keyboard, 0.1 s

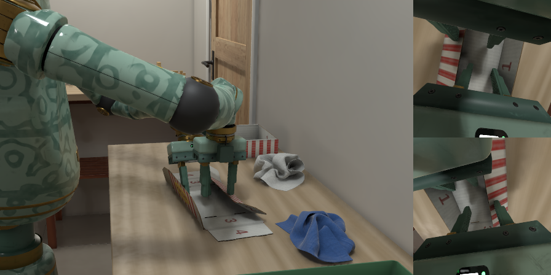R 27 405 1098, -4 100 -2, 94 4 33, 52. L -19 427 1142, 13 90 -40, -95 0 -32, 41. Base. Camera 443, 0 25 97, 100 -1 0

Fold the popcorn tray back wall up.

R> x1
